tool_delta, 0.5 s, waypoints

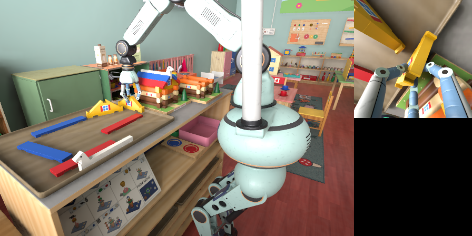R -237 321 985, 0 100 -1, 56 1 83, 28, tips 0 -19 147, 19 13 147, -19 13 147. Base. Camera 1197, 0 40 92, 100 -1 0

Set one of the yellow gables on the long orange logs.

R493534334500500473485t500518491i494487495m506488495
